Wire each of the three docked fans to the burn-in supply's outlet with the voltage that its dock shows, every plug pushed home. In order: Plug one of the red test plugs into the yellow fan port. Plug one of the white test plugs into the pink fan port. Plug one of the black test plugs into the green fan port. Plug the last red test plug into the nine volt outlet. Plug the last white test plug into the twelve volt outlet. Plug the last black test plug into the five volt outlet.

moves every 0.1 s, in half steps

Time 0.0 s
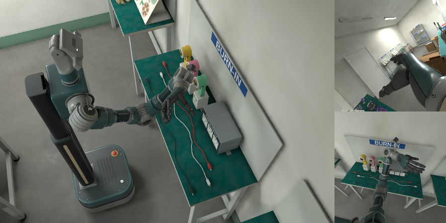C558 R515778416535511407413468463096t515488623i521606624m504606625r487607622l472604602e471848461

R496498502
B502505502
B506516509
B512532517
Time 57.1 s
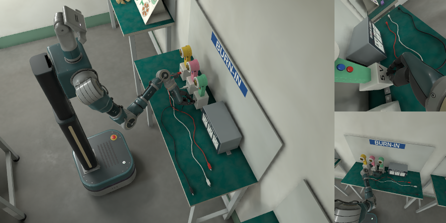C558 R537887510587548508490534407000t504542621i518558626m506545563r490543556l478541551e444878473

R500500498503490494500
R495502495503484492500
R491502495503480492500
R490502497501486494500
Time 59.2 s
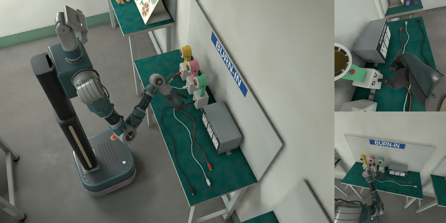C558 R529877500565569533524523406016t515525624i515569625m506543575r490540567l478539559e445878451

R493482471486470520500
R495484471486468520500
R498486470486468520500
R498486468486468518500
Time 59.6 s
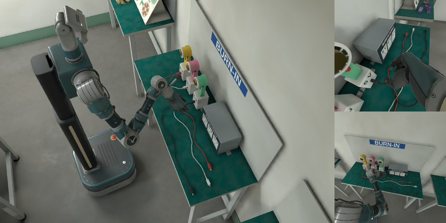C558 R527874494546580538541519411016t515525624i515569625m506543575r490540567l478539559e449874443

R498488466486468518500
R500488464486466516500e520472446
R502488462486466516500
R503490460486466516500
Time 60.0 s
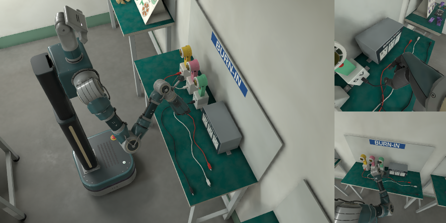C558 R527872486527589538559516421016t515525624i515569625m506543575r490540567l478539559e453869433

R505490458486466514500
R505492456486464513500
R505494454486464513500
R508494453487464511500
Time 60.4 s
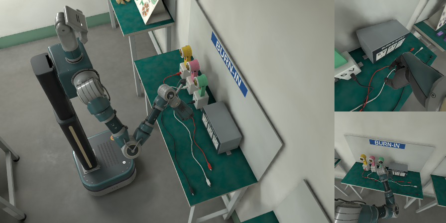C558 R527871478511593534573516434016t515525624i515569625m506543575r490540567l478539559e454863423

R510494451485464508500
R510496449485464508500
R510498447483464506500
R512498445483464504500
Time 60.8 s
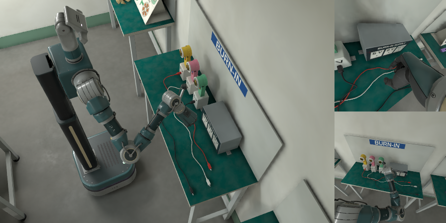C558 R529871468497597526587516452016t515525624i515569625m506543575r490540567l478539559e454856413

R512500445482464502500
R515500443482464500500
R515504441480464498500e488454450
R517504440480466498500
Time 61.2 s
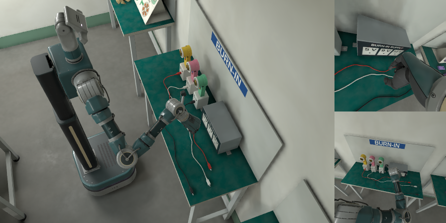C558 R532872454490599510597512477016t515525624i515569625m506543575r490540567l478539559e452848404

R517506442478468495500
R519508442477470493500
R519510444475470491500
R519512444473472489500
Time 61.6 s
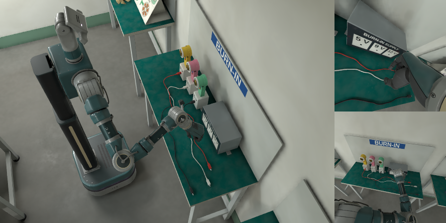C558 R536874441494599492600506497016t515525624i515569625m506543575r490540567l478539559e449840396

R518512446471474487500
R520516448471476487500
R520516452469476486500
R519518456467478486500
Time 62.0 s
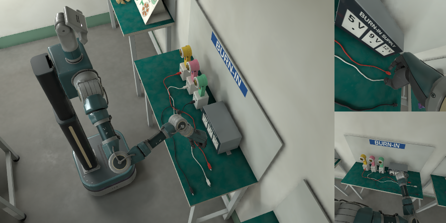C558 R541877429505596472599499514016t515525624i515569625m506543575r490540567l478539559e446835392

R519520460468482484500
R519524462468484484500
R518524468465486486500
R520526470463488486500
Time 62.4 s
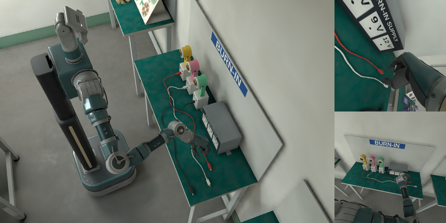C558 R545881420518586452596494527016t515525624i515569625m506543575r490540567l478539559e444834391

R523532475463490486500
R525540475465492488500
R528544483477496493500
R525542491488498497500
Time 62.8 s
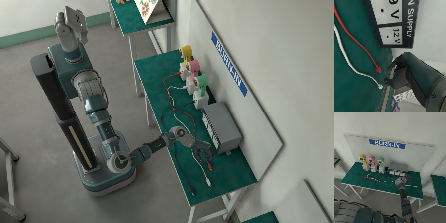C558 R551889415527571435594494533016t515525624i515569625m506543575r490540567l478539559e446840394

R516528498
hold
hold
hold
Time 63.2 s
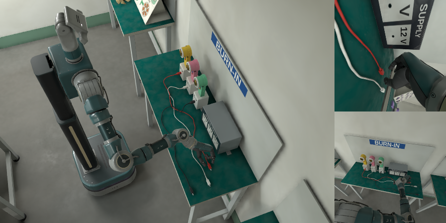C558 R554892414528570434594494534016t515525624i515569625m506543575r490540567l478539559e447843397

hold
hold
Re491518509
Re481542522
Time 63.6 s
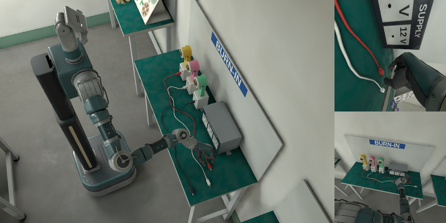C558 R554892415528570434594494534016t515525624i515569625m506543575r490540567l478539559e446844397

Re476556531
Re477558538
Re479554540
R496498500
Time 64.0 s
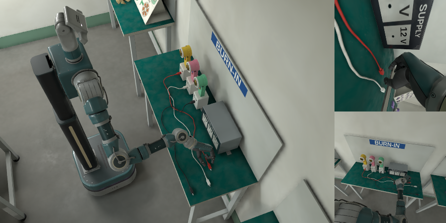C558 R554892415528570434594494534016t515525624i515569625m506543575r490540567l478539559e442855404

hold
Re500504504
hold
hold
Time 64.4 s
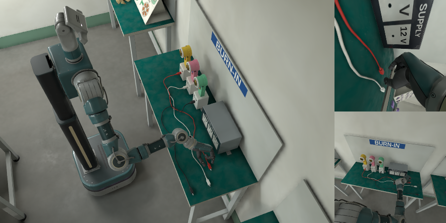C558 R553892414528570434594494534016t515525624i515569625m506543575r490540567l478539559e441857406

hold
R502510502
R505522505500502500500
R505528505
R502522504
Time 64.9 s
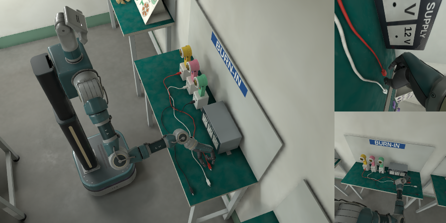C558 R555896415527570434594494533016t515525624i515569625m506543575r490540567l478539559e442859408

R498518502
R496512502
R498504500
hold
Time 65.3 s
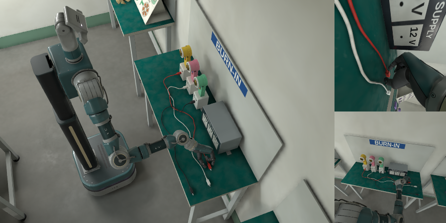C558 R555899415527570434594494533016t515525624i515569625m506543575r490540567l478539559e441860409

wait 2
Rt500503500i500498500
Rt500505500i500495500
Rt500505500
Rt500505500i500495500
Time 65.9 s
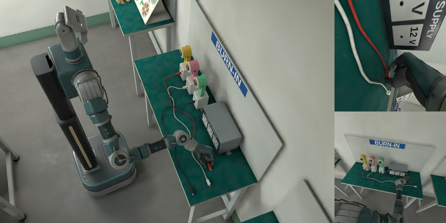C558 R555899415527570434594495533010t515529624i515565625m506543575r490540567l478539559e441860409

Rt500504500i500495500
Rt500504500i500495500
Rt500504500i500495500
Rt500505500i501495500m500500499
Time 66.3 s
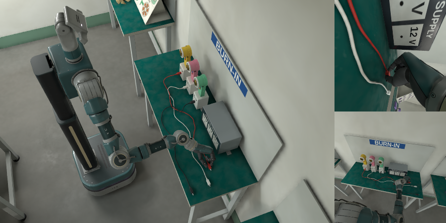C558 R555899415527570434594495533003t515533624i515560626m506543575r490540567l478539559e441860409

Rt500501500i500498500
Rt501509497i502491497m500500498r500500498l501500499
Rt502517494i503483493m500500497r500500497l501500497
Rt503523491i504478490m500500497r500500497
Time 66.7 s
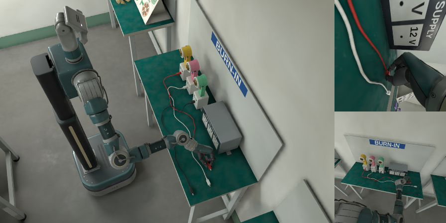C558 R555899415527570434594494533001t515535624i516558626m506544573r490540566l479539559e441860409

Rm500500497r500500497l501500497
Rt503523491i504478490m500500497r500500497
Rm500500497r500500497l500500498
Rm500500497r500500497l500500498
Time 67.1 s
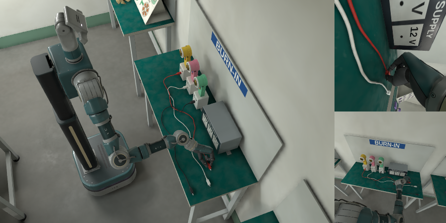C558 R555899415527570434594495533000t515535624i516557625m506544569r490540561l479540555e441860409

hold
Rm500500497r500501497l500501498
R494488501
R486470498500498504500m500500497l500501498
R480452498499492510500r500501499
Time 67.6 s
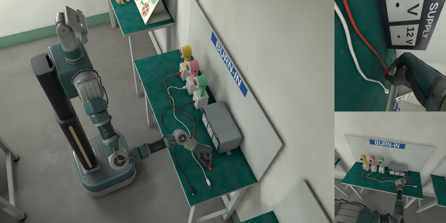C558 R553895415527570434594496534000t515535624i516557625m507544564r490540558l478541552e441859408

R478448499499484522500
R477450503499478528500m500501498r500501499l500501499
R479456508500474530500
R479462512502474530500
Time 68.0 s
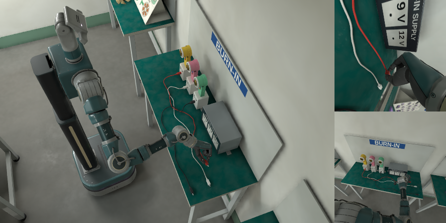C558 R549887415523575438587513548001t515535624i516557625m507545562r490541557l478542551e443847398

R479464512502474530500r499502499
R478468514503474529500
R478470518505472527500
R475474521507470525500
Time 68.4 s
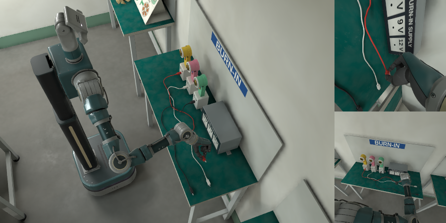C558 R546881418520580443575526561001t515535624i516557625m507545562r490543556l478542550e446836392

R475474523509468523500
R475478525510468521500
R475480527510468517500
R474486531511466513500
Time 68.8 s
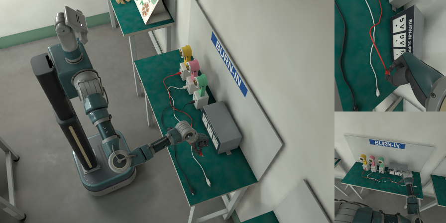C558 R541877424520586454552531580001t515535624i516557625m507545562r490543556l478542550e448829390

R474488533511464509500
R474492533509462505500
R476496533508462499500
R476500533507462495500
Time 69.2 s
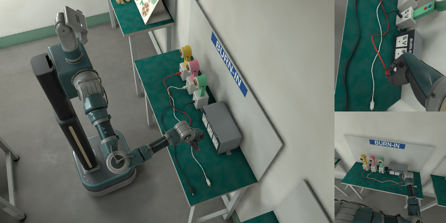C558 R537876431529589466529526592001t515535624i516557625m507545562r490543556l478542550e446828389

R478504532507464491500
R480506532505464489500
R482508530504464484500
R485508528502464482500
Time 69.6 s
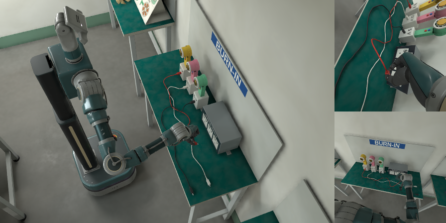C558 R534877437543587476510522597001t515535624i516557625m507545562r490543556l478542550e442832389

R487512527500466482500
R489514527498468482500
R491514525496468479500
R491514523497468477500
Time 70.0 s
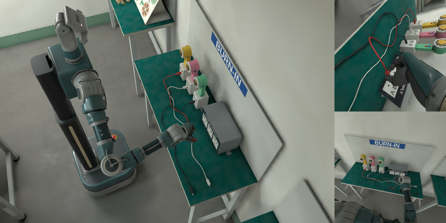C558 R533879442558580487490523597001t515535624i516557625m507545562r490543556l478542550e438836389

R493516521495468477500
R495518522495468477500
R499526526492470479500
R507532529494476483500
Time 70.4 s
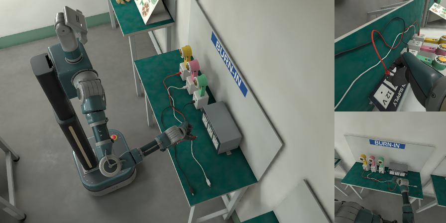C558 R533884448573569499472531591001t515535624i516557625m507545562r490543556l478542550e436840390

R519536528
R520530520498496496500
R509516511
hold
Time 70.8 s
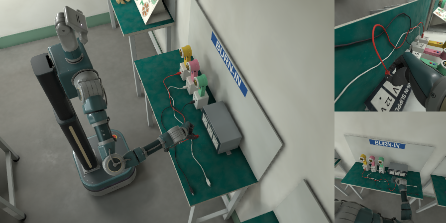C558 R537889452575566500470533589001t515535624i516557625m507545562r490543556l478542550e439843393

R496498502
hold
hold
R519498508500504500500
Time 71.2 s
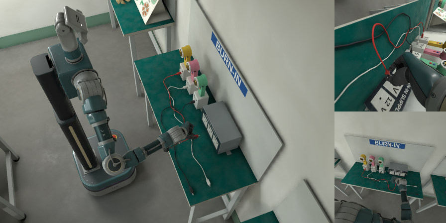C558 R537889452575566500470533589001t515535624i516557625m507545562r490543556l478542550e439843393

R540498517502506498500
R556498523502508496500
R554500522502506496500
R540498519500504498500
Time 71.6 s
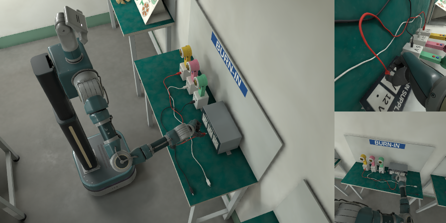C558 R548889456576565498474532591001t515535624i516557625m507545562r490543556l478542550e446846399

R525496513
R513498508
R509498505
R511498505500498500500
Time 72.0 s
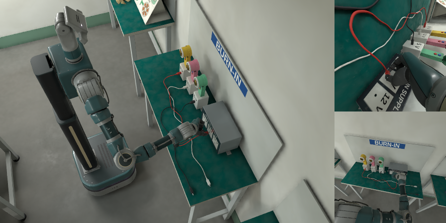C558 R551889457576565498475533591001t515535624i516557625m507545562r490543556l478542550e450847402

R514496504500496500500
R514496504
hold
hold
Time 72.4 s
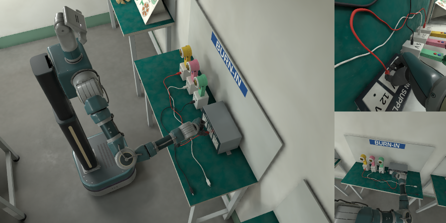C558 R552889457575566499473533590001t516535624i516557625m507545562r490543556l478542550e451847403

hold
Rt503533484i506470485m500500501l500500501
R510498501t504537481i507466481
R514498502500498500500t504537480i507465480
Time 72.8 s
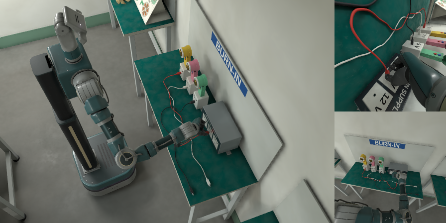C558 R552889457575566499473533590000t517536624i516557625m507545563r490543556l478542551e452847403

R516496502l501500500
R518496502500496500500
R522496503
R524498503498496498500
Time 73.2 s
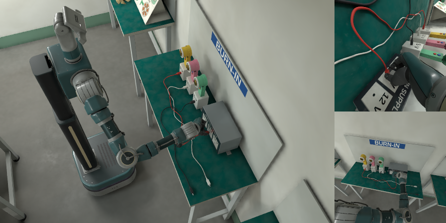C558 R553889458574567501469532590000t520538623i516559626m507545563r490543556l478542551e453847404

R526498503i507463478m500500499
R524498503500498498500
hold
hold
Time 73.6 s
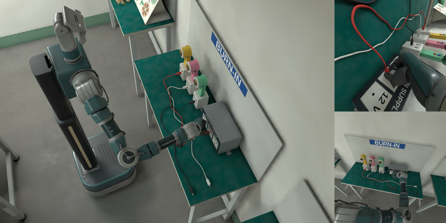C558 R554889458574568502467532589000t522539623i516559626m507545562r490543556l478542551e455847405

hold
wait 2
R512498499500504496500
R508496497501506494500i508461477
R512496497500504496500
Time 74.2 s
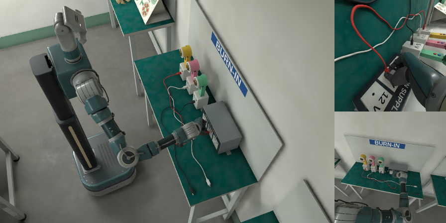C558 R554889458574567501469533589000t522540623i516560626m507545562r490543556l478542551e454847404

R518496500
R522496501500498498500
R526496501500498498500
R526496501
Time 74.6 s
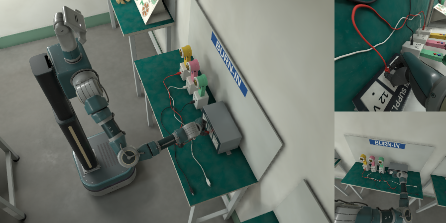C558 R554888457573568502467532589000t523541622i516561626m507545562r490543556l478542551e455847405

hold
hold
hold
R520496502500502496500
R516496500
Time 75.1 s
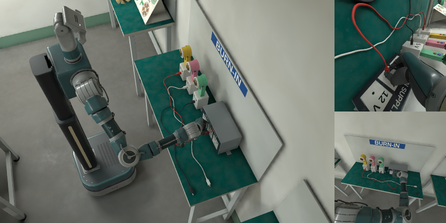C558 R554888457573568503467533588000t524542622i515561626m507545562r490543556l478542551e456847405

R510496497501506494500
hold
R516496498500502496500
R520494498
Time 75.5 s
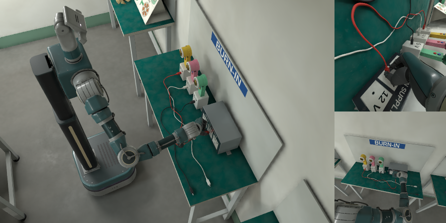C558 R554888457574567502468533589000t524542622i515562626m507545562r490543556l478542551e455847404

R526494501500498498500
R526496501
R524496501
hold
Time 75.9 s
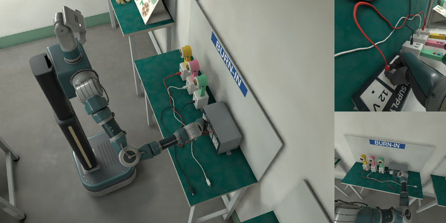C558 R555888457573568503466533588000t525545621i515564626m507545562r490543556l478542551e456847405

hold
hold
R526496499500502496500
R530496500t496528484i510455475
R528496499
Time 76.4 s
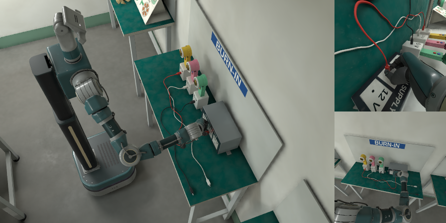C558 R556888457573568504465533588000t526547620i515565627m507545562r490543556l478542551e457847406

hold
hold
hold
R510498499500502498500t496519490i507463484
R498498500500502500500t498507497i502486497
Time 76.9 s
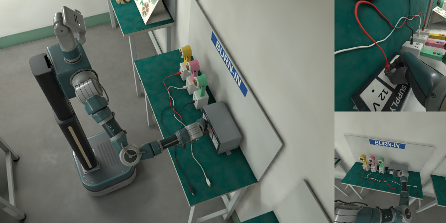C558 R556888457573569505464532588000t527548620i515565627m507545562r490543556l478542551e457846406

R494502501500502500500t500499500i500501500
R492504503i500502500
R476508501501508494500t500500499i500502499
R458510497501512492500t500500499i500502499
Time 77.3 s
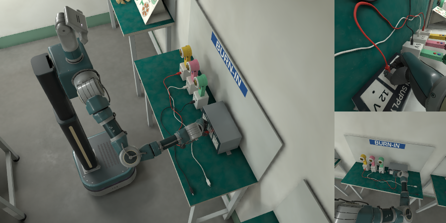C558 R555888457573569504464532588000t527544621i515567627m507545562r490543556l478542551e455846404

R456508495t498495500i500504499m500500502r500499501l500499501
R470502495500504496500t493490502i500500499m500499506r500500503l500500503
R486500496t491488504i500498500r500498505l500499504
Rt492491503i500497500m500500506r500499503l501497504
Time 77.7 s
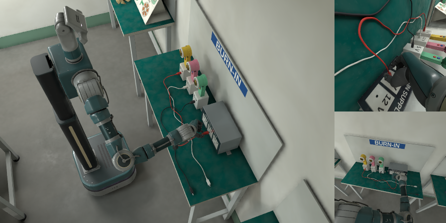C558 R548890455575566500471533590007t521534623i515568625m507544567r490542559l478541554e448846400

Rt495495502i500497500m500500502r501497504l501498505
Rm500500502r500498504
Rm499500502
R496498502t499505500i501494500m499500505r500501503l500500502
